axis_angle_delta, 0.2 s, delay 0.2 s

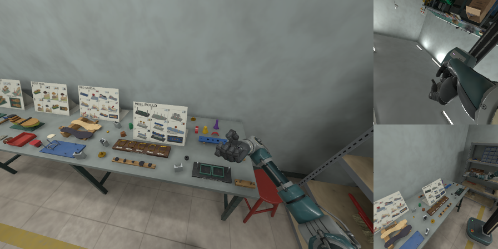R 406 -153 452, -6 44 90, -58 72 -39, 11, tips 17 28 106, 18 65 107, 6 43 74, -10 40 66, -21 39 60. Base. Camera 137 -11 755, 75 -5 -66, -7 -100 0

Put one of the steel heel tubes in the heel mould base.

position: 0.1 0.6 -1.1; rotation: -0.95 -0.29 -0.15 8.7; gripper: 1.1; thumb: 0.0 0.0 0.0; index: 0.0 0.0 0.0; middle: -0.1 0.0 0.0; ring: 0.0 0.0 0.1; little: 0.1 0.0 0.0
base: 0.0 0.0 0.0
